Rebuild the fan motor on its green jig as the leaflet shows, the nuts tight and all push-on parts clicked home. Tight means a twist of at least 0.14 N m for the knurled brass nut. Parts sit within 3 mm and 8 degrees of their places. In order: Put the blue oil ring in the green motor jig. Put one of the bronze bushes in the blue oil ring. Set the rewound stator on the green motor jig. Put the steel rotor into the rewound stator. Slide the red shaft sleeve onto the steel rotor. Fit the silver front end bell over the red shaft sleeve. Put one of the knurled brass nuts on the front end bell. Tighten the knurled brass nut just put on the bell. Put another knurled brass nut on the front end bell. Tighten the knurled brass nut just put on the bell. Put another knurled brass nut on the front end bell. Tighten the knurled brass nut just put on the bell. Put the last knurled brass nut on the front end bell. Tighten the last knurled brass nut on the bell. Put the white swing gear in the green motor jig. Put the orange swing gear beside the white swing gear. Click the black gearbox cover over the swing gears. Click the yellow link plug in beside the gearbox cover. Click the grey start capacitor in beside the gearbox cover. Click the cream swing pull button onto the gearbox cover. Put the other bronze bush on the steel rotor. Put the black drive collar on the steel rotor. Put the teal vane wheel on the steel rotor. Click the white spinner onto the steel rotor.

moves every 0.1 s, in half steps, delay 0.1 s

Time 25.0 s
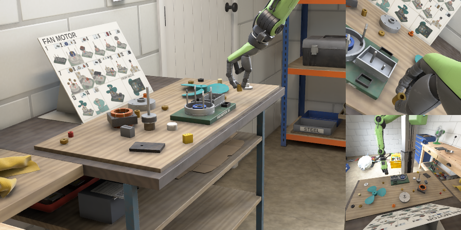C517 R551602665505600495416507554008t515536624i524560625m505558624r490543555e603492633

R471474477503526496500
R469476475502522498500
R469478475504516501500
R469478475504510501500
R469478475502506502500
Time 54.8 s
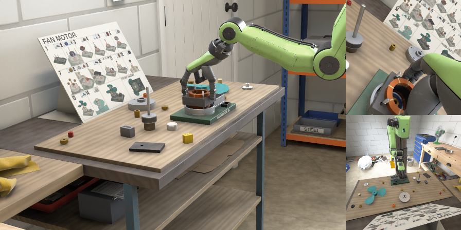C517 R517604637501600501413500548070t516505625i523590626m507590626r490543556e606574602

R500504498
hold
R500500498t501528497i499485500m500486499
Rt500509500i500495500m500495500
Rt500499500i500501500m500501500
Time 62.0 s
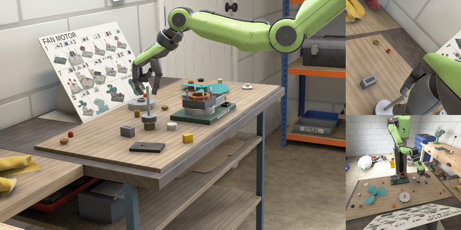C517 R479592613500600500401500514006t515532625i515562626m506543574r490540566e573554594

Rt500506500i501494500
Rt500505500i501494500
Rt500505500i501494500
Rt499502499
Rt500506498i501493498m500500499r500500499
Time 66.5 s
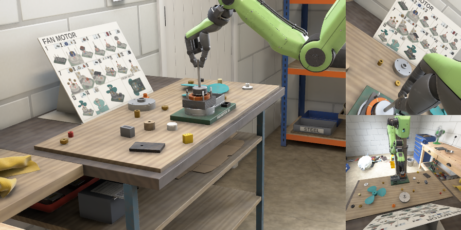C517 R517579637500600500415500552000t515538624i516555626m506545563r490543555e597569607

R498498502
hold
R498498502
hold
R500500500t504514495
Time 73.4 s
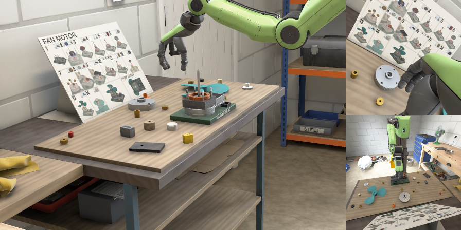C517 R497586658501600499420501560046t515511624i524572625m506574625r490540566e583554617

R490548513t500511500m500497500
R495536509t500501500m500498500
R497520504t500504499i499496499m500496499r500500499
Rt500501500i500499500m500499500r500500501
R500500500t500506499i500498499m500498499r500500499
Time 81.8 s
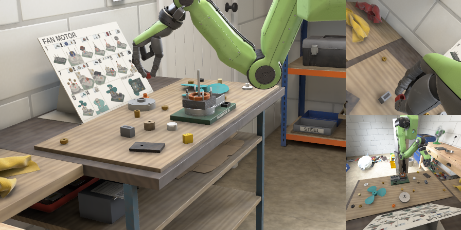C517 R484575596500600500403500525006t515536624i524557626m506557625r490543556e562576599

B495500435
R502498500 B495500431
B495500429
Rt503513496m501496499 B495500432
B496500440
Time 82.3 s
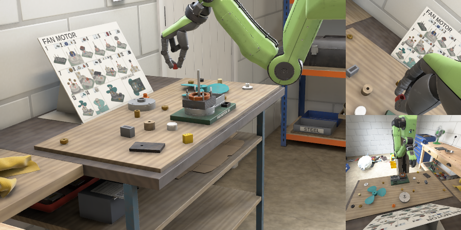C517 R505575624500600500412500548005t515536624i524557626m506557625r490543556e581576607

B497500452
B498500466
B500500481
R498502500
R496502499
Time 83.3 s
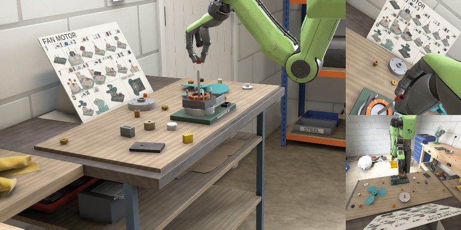C517 R517575636500600500419500559006t515536624i524557626m507557625r490543556e589576609

R498510502
R498518502
R500520502
R500514502
R498508502
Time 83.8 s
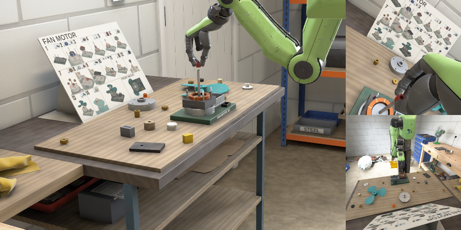C517 R517578636500600500419500559006t515536624i524557626m507557625r490543556e590577608

hold
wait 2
R500502498
R500504498
R500504500500500500500
R500506500
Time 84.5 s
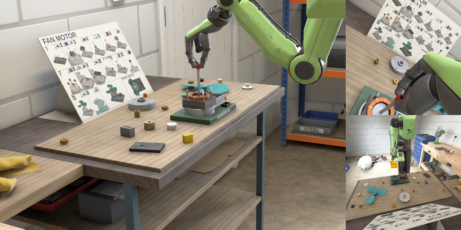C517 R517579636500600500419500559006t515536624i524557626m507557625r490543556e591577608

R500506500
R500506500
R500506500
R500506500
R500504500
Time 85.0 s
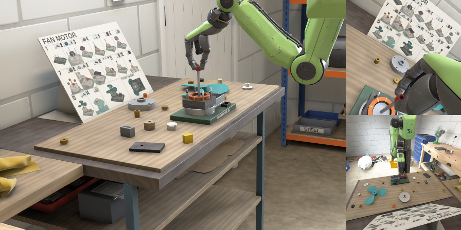C517 R517581636500600500419500559006t515536624i524557626m507557625r490543556e592578607

hold
hold
R500506500t504513496i497490496m499495498
R500514498
R500524498500498500500
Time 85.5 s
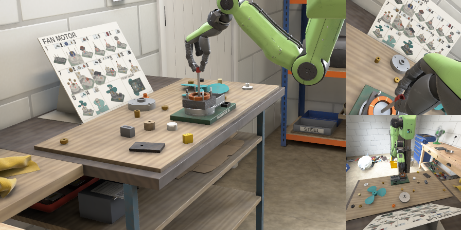C517 R517582637500600500419500559006t516536625i524557626m506557625r490543556e593578607

R500530500
R500540500500498500500
R500546500
R500548498500498500500
R500544500t501514496m500497498
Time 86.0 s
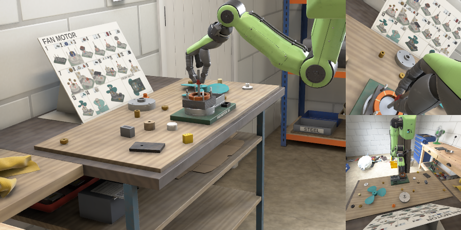C517 R517593636500600499418501558006t517536625i523557626m506556625r490543556e599579604

R500534500500498500500
R500524500
R500514500
R500510500
R500506500
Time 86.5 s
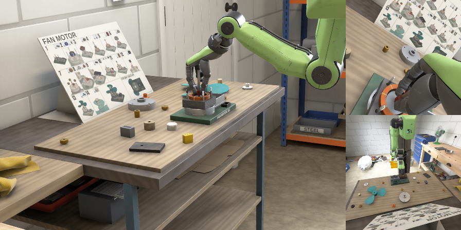C517 R517599636501600499418501557006t516536625i523557626m506556625r490543556e601580603

R500504498t501510497i499492497m500497499
Rt500503499i500497499m500499500
R500500500t500499500i500501500m500501500
Rt500498500i499502500m500502500
Rt500497500i499503500m500503500
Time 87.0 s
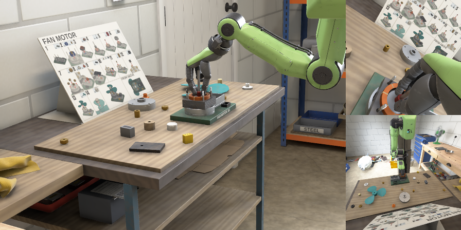C517 R517600636500600499418501557009t515534625i524559626m506558625r490543556e602580602

R500500500t500496500i499504500m500504500
Rt500495500i500506500m500507500r500498504
Rt500497500i500504500m500504500r500499505
Rr500499505
Rt500500499r500499506
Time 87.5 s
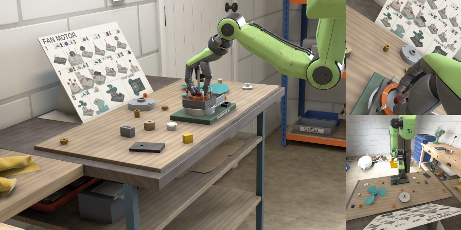C517 R517600636500600499418501557020t515529625i523565626m506564625r490541561e602580602

Rr500499505
Ri501500500
hold
hold
R500472500
R500442500502502500500
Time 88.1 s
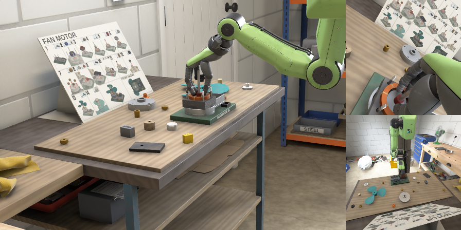C517 R517600636501600499418501557020t515530624i524565626m506564625r490540566e601580603

R500416500
R496406501500504500500t500495500i500504499m500505500
R475410516500506500500t500487500i500512499m500513500
R452428533500506498500t500480501i500520500m500521500
R432462548500504498500t500475500i500525500m500525500
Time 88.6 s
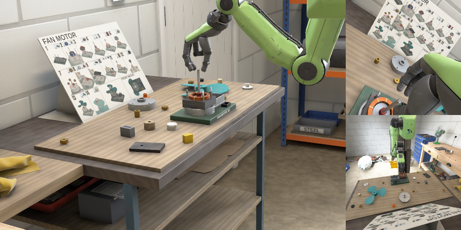C517 R514578639500600500420500560036t515521624i524572625m506573625r490540566e586575611

R420496559500504500500t500474500i500526500m500526500
R418522560t500478498i500520499m500521500
R420538559500502500500
R423552555i499504499
R425560553
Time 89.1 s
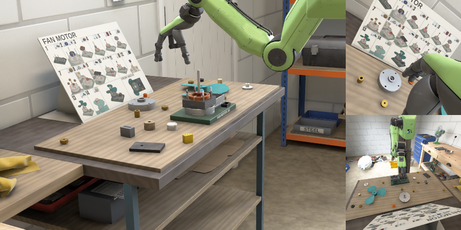C517 R496579652501600500421501562096t515490623i524605625m506605626r490540566e573568617

R427562552i500501500
R432558550
R438552545502498502500
R448546538
R459536530
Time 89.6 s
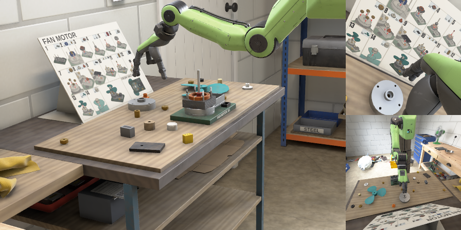C517 R476595667501600499421502561096t515488623i524604625m506606626r490540566e559557622

R472528522
R486516512
R495506503
hold
hold
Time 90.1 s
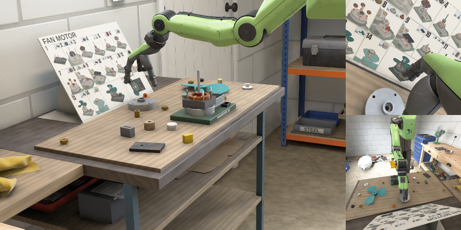C517 R470599671501600499421501561096t515488623i524604625m506606626r490540566e555553623

R500530500
R500558500500498500500
R500568500
R500560500
R500546500502498502500
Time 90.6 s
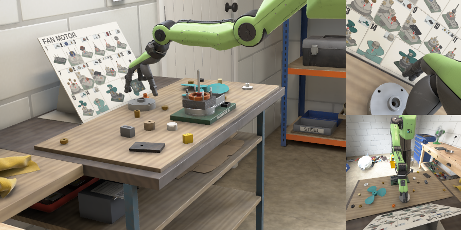C517 R470610671501600499420501560096t515488623i524604625m506606626r490540566e554552623

R502532498
R500514500500500500500
R500504500
hold
hold
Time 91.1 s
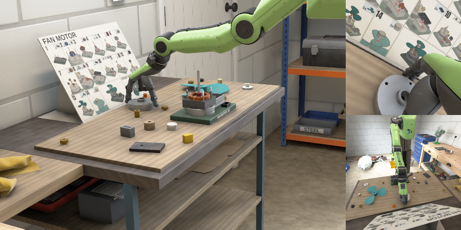C517 R470616670500600500420500560096t515488623i524604625m506606626r490540566e553551623

hold
hold
hold
R500500502
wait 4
Rt500510502i500495501m500495500
Ri500495501
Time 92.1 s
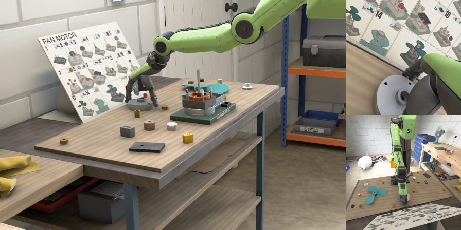C517 R470616671500600500420500560096t515488623i524604625m506606626r490540566e553551623

Ri500497500
Rt500501500i500504499m500496500
Rm500496500
Rm500496500
Rm500496499
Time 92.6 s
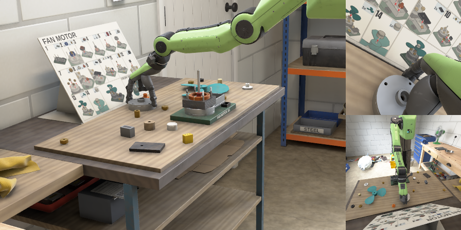C517 R471616671500600500420501560092t515494624i524603625m506599626r490540566e553551623

Rt500510502i500497501m500496500
Rt500522502i499491502m500491500r500500497
Rt501533501i499486503m500486500
Rm500484500r500500497
Rt501530499i499488502m500483499r500500497
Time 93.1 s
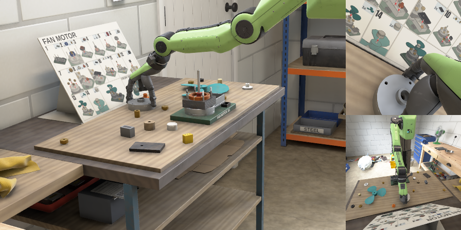C517 R471616671500600499420501560086t515498625i524600626m506598625r490540563e553551623

hold
Rr500500497
hold
R502488500t500530500r500501497
R504464501
R512442502502504500500
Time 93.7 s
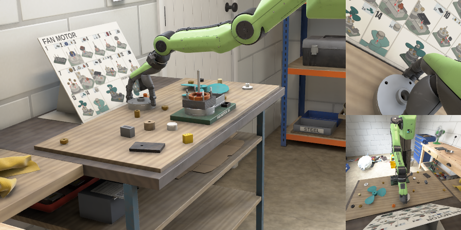C517 R471613671501600500420501560085t515498625i523599626m506598625r490541558e555552623

R532436505500508502500t500530500r500501499
R554444506500514502500
R574452507500518502500
R590456510502522502500r500501499
R597458511502524502500
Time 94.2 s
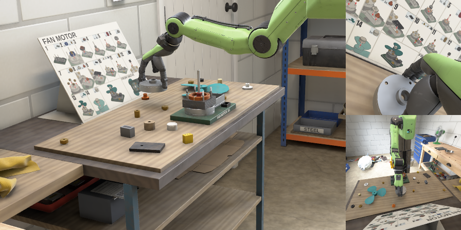C517 R486599673498600501429498570085t515498625i523599626m506598625r490542556e570563624

R599460511502526500500
R599460511500528500500
R597458513502530500500
R599458513502532500500
R597460513502534500500
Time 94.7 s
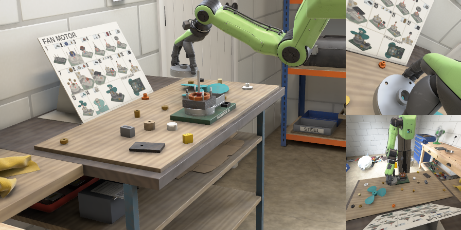C517 R512588676497600503449496586085t515498625i523599626m506598625r490543556e591568629

R593462512502536500500
R587462511502536498500
R581466511502536498500
R575468512502534498500
R569470511502534498500
